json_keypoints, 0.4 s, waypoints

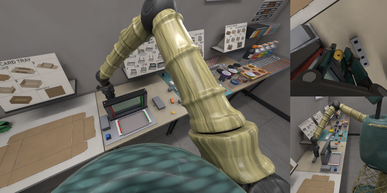R 705 162 138, 1 0 -100, 85 -52 1, 25. Base. Head -11 48. Camera 127 -15 762, 65 -13 -74, -19 -98 0
{"arm": {"points": [704.0, 162.3, 258.3, 686.0, 174.1, 138.1, 724.2, 150.5, 138.5]}, "base": [0.0, 0.0, 0.000], "head": [-0.191, 0.841]}

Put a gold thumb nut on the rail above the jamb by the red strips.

{"arm": {"points": [674.8, 168.4, 367.9, 661.2, 180.0, 247.9, 687.5, 156.0, 247.8]}, "base": [-0.1, 0.0, 0.000]}
